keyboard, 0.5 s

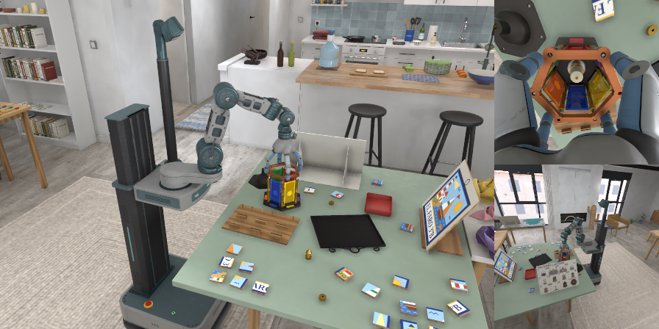R 170 823 1576, 1 100 0, 16 -1 -99, 144, tips 0 -81 158, 81 0 159, 0 82 159, -81 0 159. Base. Camera 1801, 0 45 89, 100 0 0

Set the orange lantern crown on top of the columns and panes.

> f7 x15
